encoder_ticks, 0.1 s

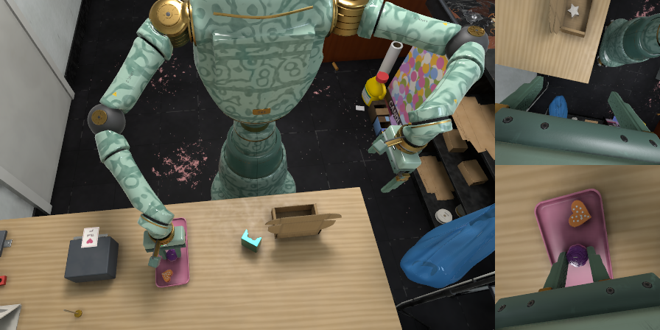R joints 65 43 -85 71 88 -72 50, 544 -322 23, 18 0 -98, 4 -100 1, 33. L joints 98 61 -92 107 131 -101 -14, 441 278 265, 0 -18 -98, -100 0 0, 110. Torso joints 422. Base. Camera 835 -124 1046, -49 6 -87, 11 99 0
2785,2537,1083,2861,3050,1233,2622,33,3159,2743,1003,3263,3533,901,1892,110,422,0,0,2048

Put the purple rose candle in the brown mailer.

2785,2535,1084,2856,3053,1233,2618,29,3159,2743,1003,3263,3533,901,1893,110,422,0,0,2048
